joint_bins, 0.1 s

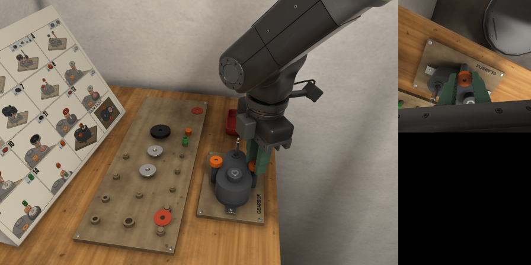R joints -9 33 107 0 40 111, 454 -3 62, 0 0 -100, -98 20 0, 24. Torso joints 495. Camera 128 360 498, 65 -45 -61, -56 -83 2

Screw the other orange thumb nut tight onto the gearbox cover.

128 128 128 128 128 169 0 128
